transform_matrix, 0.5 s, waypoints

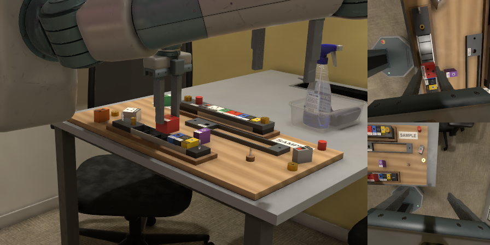R 483 -310 289, 0 0 -100, 0 -100 0, 128. L 459 49 100, 0 0 -100, 99 12 0, 44. Camera -299 -988 497, 59 75 -30, 79 -61 2
right matrix: 1.000 -0.001 -0.002 0.483 -0.001 -1.000 0.000 -0.310 -0.002 0.000 -1.000 0.289; gripper: 0.128
left matrix: -0.118 0.993 0.003 0.459 0.993 0.118 -0.003 0.049 -0.003 0.003 -1.000 0.100; gripper: 0.044

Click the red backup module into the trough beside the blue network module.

left matrix: -0.110 0.994 0.002 0.458 0.994 0.110 -0.002 0.050 -0.002 0.002 -1.000 0.077; gripper: 0.034
